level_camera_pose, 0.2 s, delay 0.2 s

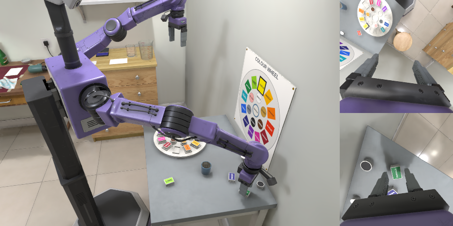R 296 823 588, 0 100 0, -66 0 -75, 45. L 29 397 1187, 0 100 0, -55 0 84, 94. Base. Camera 864, -2 59 81, 100 3 0
R574706397500600500434500425045 L507599547500600500445500584094 B500500500

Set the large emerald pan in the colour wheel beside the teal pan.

R574710397
